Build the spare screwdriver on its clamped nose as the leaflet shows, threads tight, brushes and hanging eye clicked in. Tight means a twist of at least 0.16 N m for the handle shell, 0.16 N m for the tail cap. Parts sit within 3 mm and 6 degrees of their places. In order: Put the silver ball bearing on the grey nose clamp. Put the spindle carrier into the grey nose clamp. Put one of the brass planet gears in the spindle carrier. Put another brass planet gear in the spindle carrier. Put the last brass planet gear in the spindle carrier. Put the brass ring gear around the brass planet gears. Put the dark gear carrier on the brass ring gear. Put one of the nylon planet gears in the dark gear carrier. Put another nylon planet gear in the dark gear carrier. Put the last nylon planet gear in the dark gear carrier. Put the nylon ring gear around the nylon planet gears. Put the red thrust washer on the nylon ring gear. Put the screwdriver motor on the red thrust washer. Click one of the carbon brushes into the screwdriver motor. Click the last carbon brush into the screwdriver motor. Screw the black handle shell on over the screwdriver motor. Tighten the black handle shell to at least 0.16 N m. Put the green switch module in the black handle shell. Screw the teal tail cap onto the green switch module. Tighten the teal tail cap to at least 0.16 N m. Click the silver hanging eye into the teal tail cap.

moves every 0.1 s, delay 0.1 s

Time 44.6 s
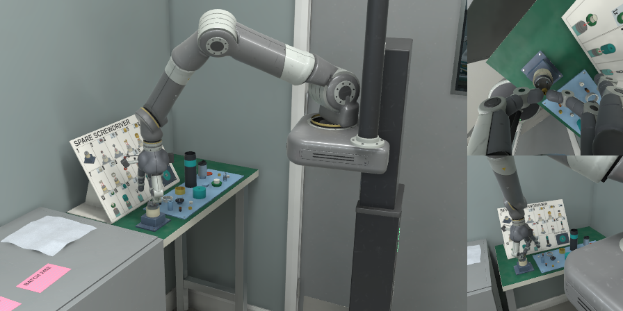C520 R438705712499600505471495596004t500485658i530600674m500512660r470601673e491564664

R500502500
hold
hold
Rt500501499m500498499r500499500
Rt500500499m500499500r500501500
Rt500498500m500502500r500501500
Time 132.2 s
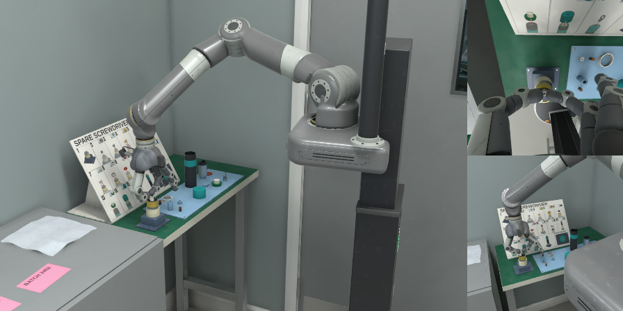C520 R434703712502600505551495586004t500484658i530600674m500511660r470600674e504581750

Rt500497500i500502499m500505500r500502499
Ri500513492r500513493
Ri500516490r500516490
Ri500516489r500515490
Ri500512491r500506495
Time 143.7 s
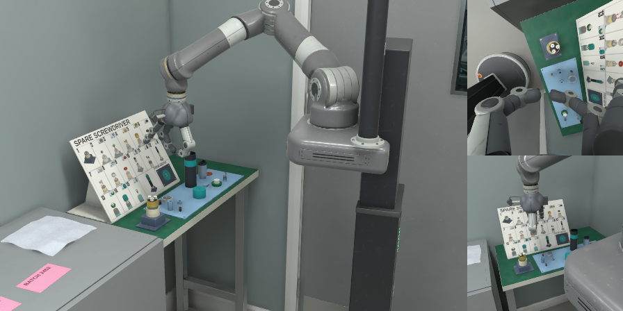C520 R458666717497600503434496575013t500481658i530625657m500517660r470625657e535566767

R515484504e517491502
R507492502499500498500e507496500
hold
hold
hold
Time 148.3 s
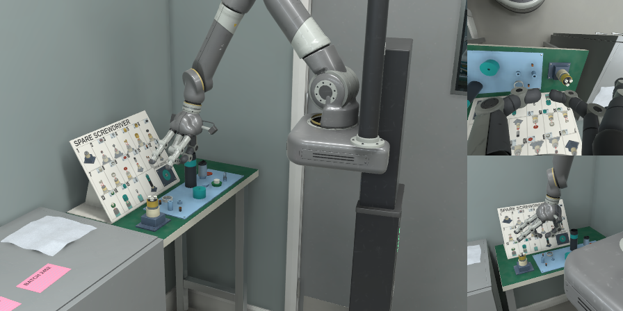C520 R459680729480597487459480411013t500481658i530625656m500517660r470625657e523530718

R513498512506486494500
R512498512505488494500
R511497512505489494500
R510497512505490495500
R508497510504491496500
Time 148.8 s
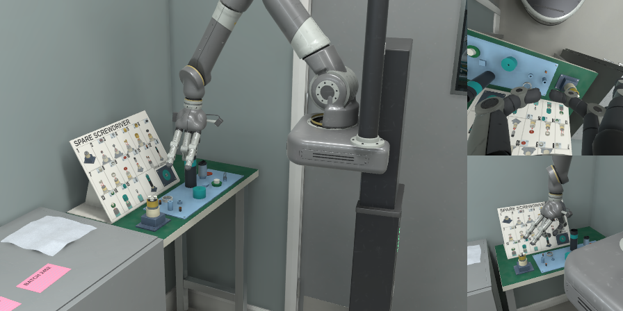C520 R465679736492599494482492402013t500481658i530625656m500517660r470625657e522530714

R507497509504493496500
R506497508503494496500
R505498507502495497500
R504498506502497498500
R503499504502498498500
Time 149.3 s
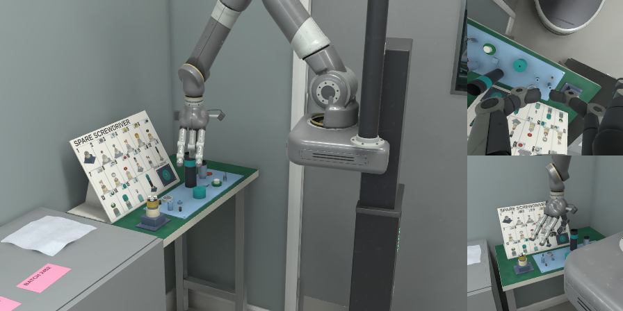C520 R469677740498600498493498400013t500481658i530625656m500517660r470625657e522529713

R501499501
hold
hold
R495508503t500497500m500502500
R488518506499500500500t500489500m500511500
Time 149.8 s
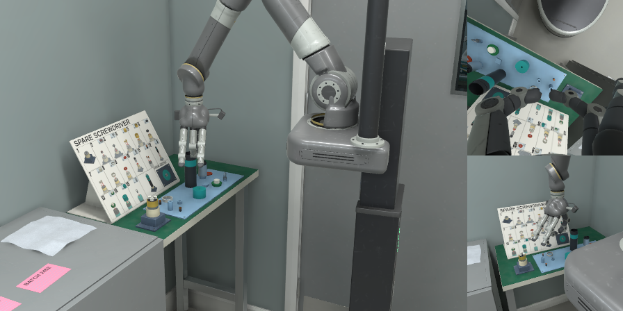C520 R469677742500600500495500400013t500481658i530625656m500517660r470625657e521529712

R479531511498500500500t500488500m500512500
R473541515
R469548516498500501500
R467550516498500501500
R469548517498500501500
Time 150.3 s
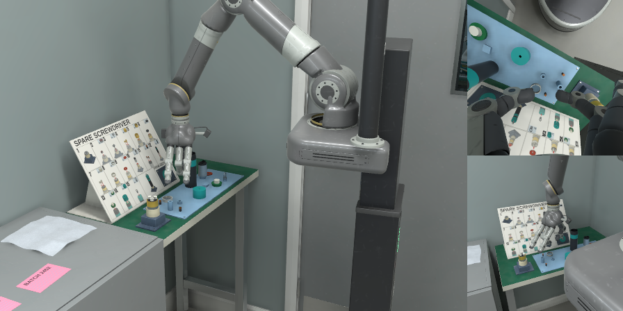C520 R456698748500600497495497400037t500469657i530625656m500529660r470625657e507545722

R471544515
R478533511
R486520507500500501500
R493510504
R497504502
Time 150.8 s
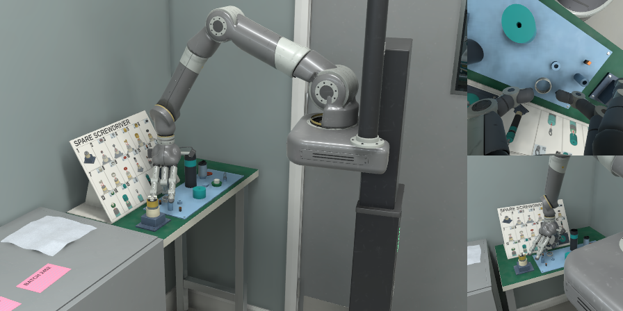C520 R444716754501600495495495400038t500468658i530625656m500529660r470625657e496567730

R499502500500500501500
hold
hold
hold
hold
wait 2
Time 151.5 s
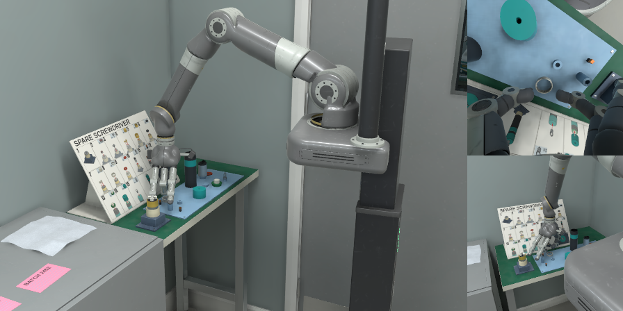C520 R443717755500600495495495400038t500468658i530625656m500529660r470625657e496569731

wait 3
R500507501
R501514501
R501515500
R500512500
R500507500
hold
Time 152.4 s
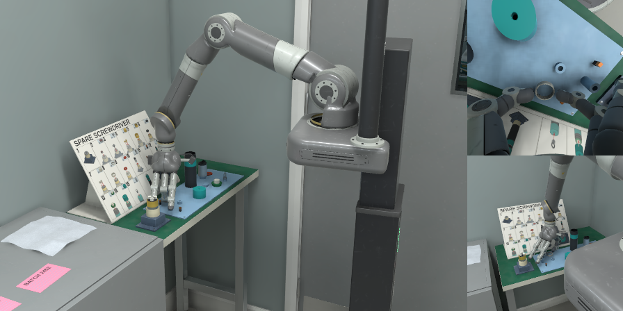C520 R444723755500600495495495400038t500468658i530625656m500529660r470625657e494573732

hold
Rt500505500m500496500
Rt500506500m500495500
Rm500495500
Rm500495500
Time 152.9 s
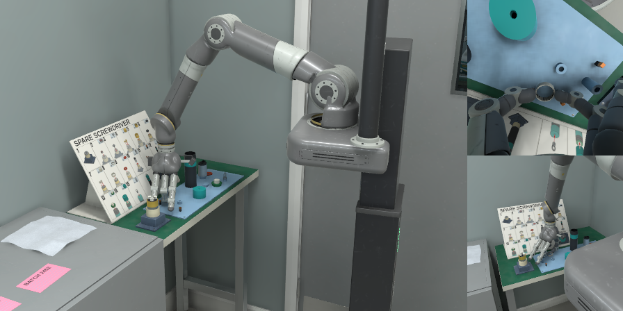C520 R444723755500600495495495400031t500472658i530625656m500526660r470625657e494573732

Rt500499500i500499501m500497499r500499501
Rt500501499i500493506m500495498r500494505
Rm500496498r500493506
Rt500503499i500492506m500495498r500492506
Ri500492506r500492506
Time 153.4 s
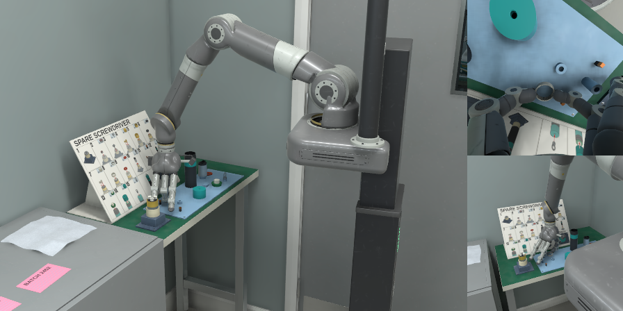C520 R444723755500600495495495400029t500472658i530619662m500524660r470619661e494573732

Ri500492506r500492506
Ri500492505r500492505
Ri500492505r500492505
R500499500i500492505r500492505
R500498500i500492504r500493504
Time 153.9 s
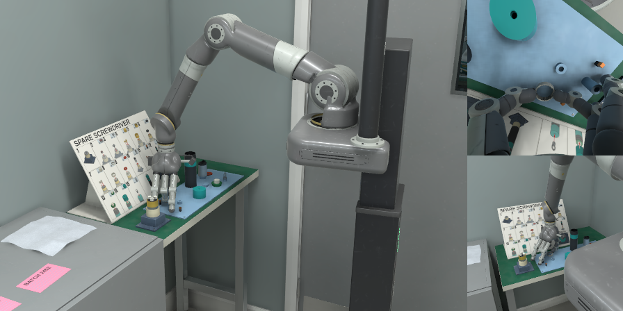C520 R444723755500600495495495400029t500472658i530607670m500524660r470607670e494573732

R500493500
R500485500e502489495
R499472500e506479492
R499462497500504500500i500499501r500498501e509472490
R498460488500517500500e508468480
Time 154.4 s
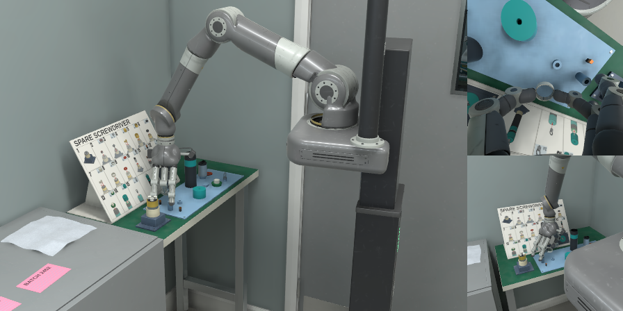C520 R443714755499600495494495400029t500472658i530600673m500524660r470601673e496568730

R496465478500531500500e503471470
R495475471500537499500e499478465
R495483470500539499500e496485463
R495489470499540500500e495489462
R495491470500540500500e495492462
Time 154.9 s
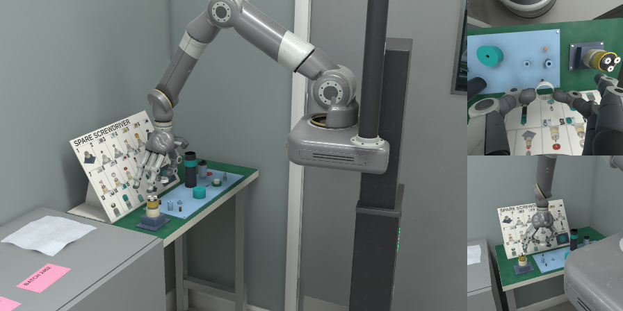C520 R441699741496600496437495423029t500472658i530600674m500524660r470600674e498554714

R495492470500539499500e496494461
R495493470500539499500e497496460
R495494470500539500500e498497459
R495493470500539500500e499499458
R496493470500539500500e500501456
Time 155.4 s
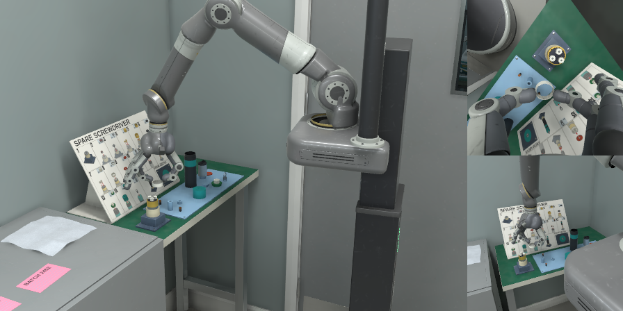C520 R439695726495600499402495481028t500472658i530600674m500524660r470600674e496550692

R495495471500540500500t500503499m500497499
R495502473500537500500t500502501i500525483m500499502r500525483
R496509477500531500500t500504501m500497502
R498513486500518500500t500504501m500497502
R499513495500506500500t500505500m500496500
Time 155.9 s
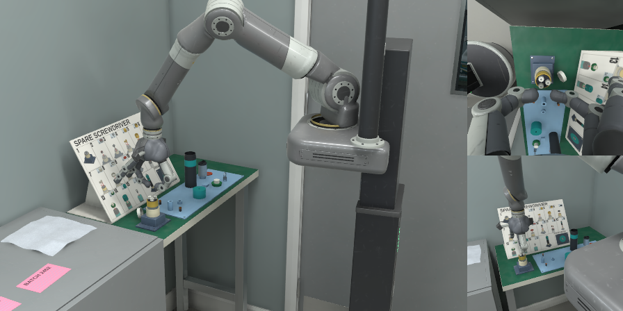C520 R436696710495600503415495552018t500477658i530621660m500518660r470621660e495554671

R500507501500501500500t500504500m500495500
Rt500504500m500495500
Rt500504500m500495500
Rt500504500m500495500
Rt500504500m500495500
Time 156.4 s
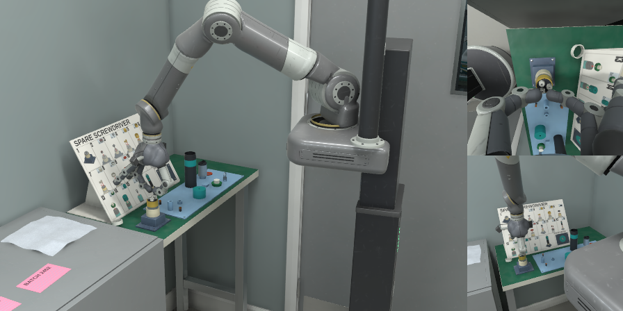C520 R436698710496600503416494554005t500483658i530624657m500511660r470625657e494556669

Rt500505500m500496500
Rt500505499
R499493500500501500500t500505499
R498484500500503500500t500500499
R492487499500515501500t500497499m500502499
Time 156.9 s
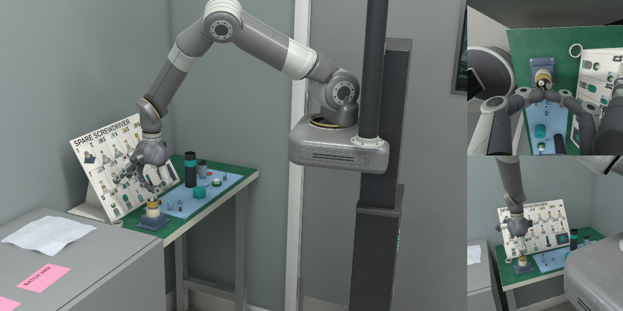C520 R436696710496600503417494555000t500488659i530624657m500508661r470625657e494556669

R483498498499529502500t500490500m500511500
R476509498499538502500t500484500m500519500
R473515498500542503500t500484501m500518500
R473516498501543504500
R473517497501543504500e489543477
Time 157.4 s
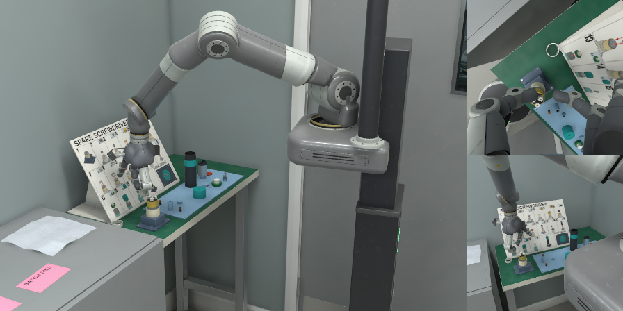C520 R425698709495600506466493594030t500472659i530624657m500526660r470625657e491565661

R473517497501543504500t500498500m500502500e491546478
R473518497502543504500t500499499
R474520498502542503500
R476524498502539503500
R483525499502527502500
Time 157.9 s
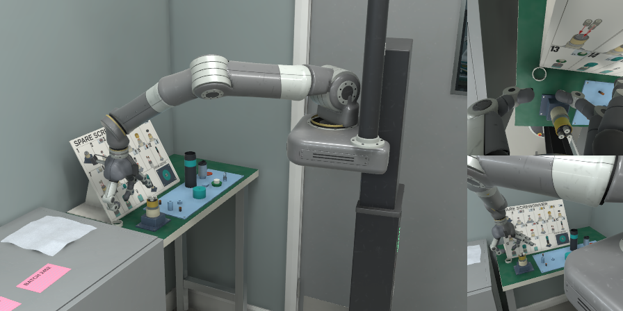C520 R410708708497599513545490588036t500469657i530625657m500529660r470625657e486591652

R492522499501513501500
R498514500
R500507500
R500502500500500501500
R500501501
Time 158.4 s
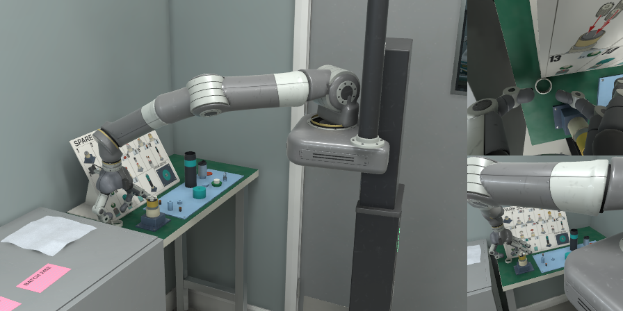C520 R407717707499599515561489578036t500469657i530625657m500529660r470625657e484604653

hold
hold
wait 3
R500508500
R500516500
R501517500
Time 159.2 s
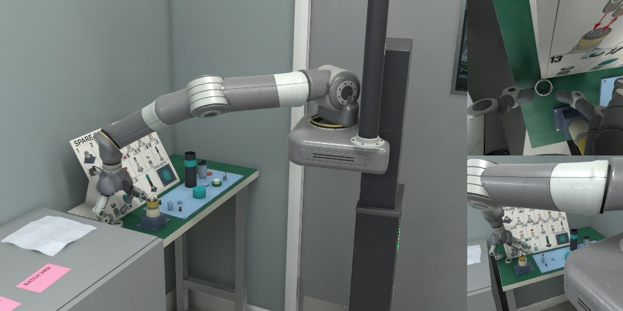C520 R407720707498599515561489578036t500469657i530625657m500529660r470625657e484605653

R500513500
R500507500
hold
hold
Rt500505500m500496500
Rm500495500
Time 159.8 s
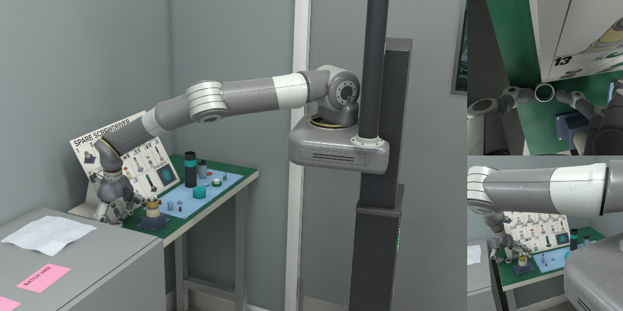C520 R407724708498599515562489578036t500469657i530625657m500529660r470625657e483609654

Rt500505500m500495500
Rm500495500
Rt500499500i500499501m500497499r500499501
Rt500501499i500495504m500495497r500495504
Ri500493506r500493506
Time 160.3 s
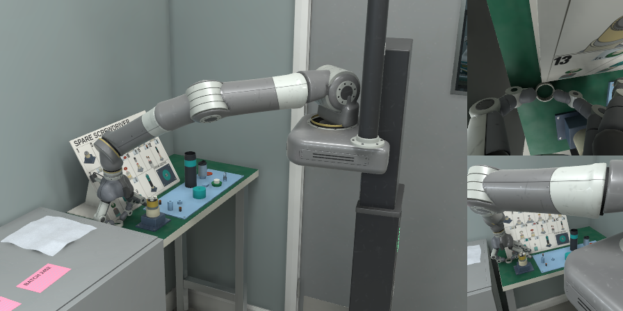C520 R407724708498599515562489578029t500473658i530624657m500525661r470625657e483609654

Rt500503499i500492506m500494498r500492506
Rt500504499i500492506m500493498r500492506
Ri500492506m500492497r500492506
Rt500505498i500492505m500491496r500492505
R500500500i500492505r500492505
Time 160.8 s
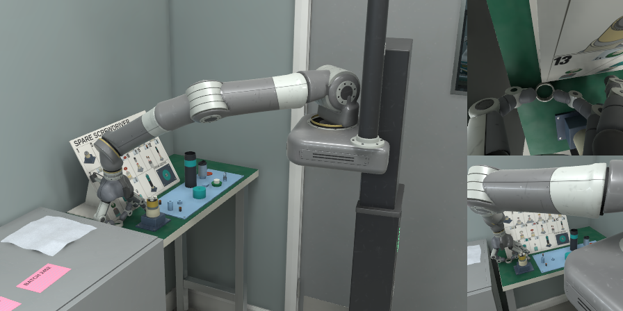C520 R407724708498599515562489578029t500472658i530612667m500525660r470612667e483609654

R500499500i500492505r500492505
R500498500i500492505r500492505
R500497500i500492505r500492505
R500495500i500493504r500492504
R501494500
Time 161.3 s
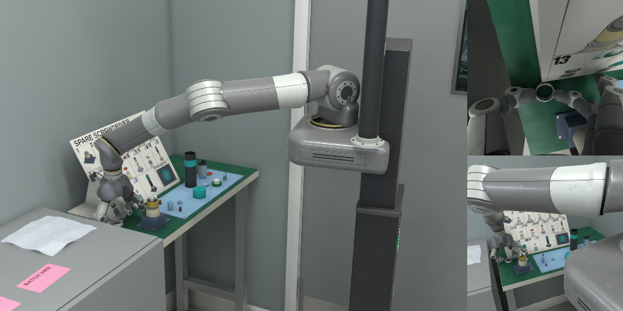C520 R407723708498599515562489578029t500472658i530600674m500525660r470600674e484608654

R501494500
hold
R500498500r500498501
hold
hold
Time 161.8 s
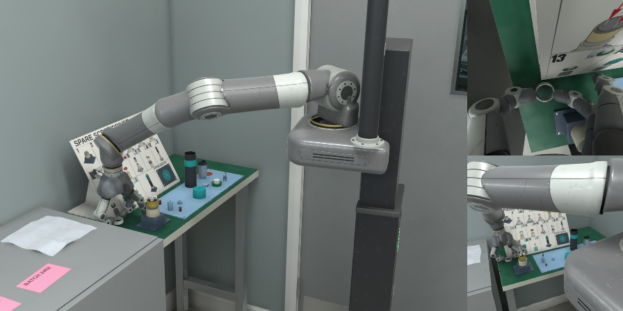C520 R407721707498599515562489578029t500472658i530597676m500525660r470596676e484606654

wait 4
R501492500
R501482500
R504473500e503483493
R507468501e506478490
R512467501500501500500e508474488
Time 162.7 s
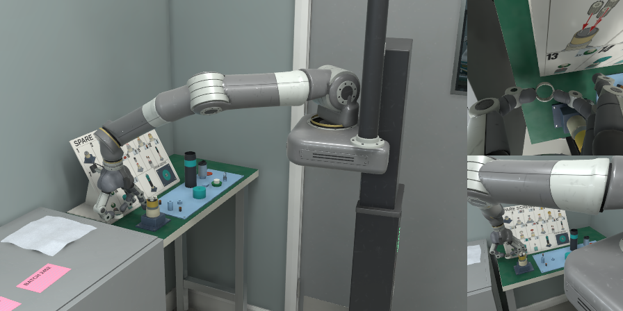C520 R408714708498599515562490578029t500472658i530597676m500525660r470594676e485601652

R517469502e509473488
R523475502
R528480503500501499500
R531486502500502499500
R533490503500502499500
